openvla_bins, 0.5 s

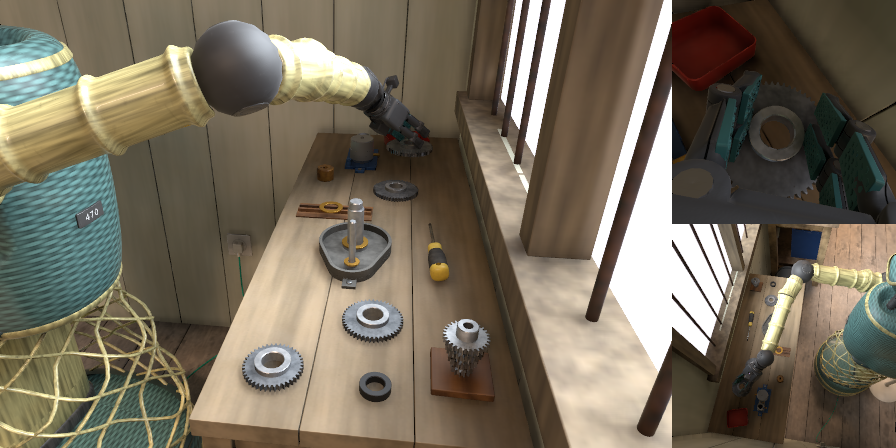R 184 -221 1278, 59 30 75, 65 37 -67, 49. Camera 521, 0 -87 -49

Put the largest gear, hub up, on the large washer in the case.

97 143 43 128 163 148 88
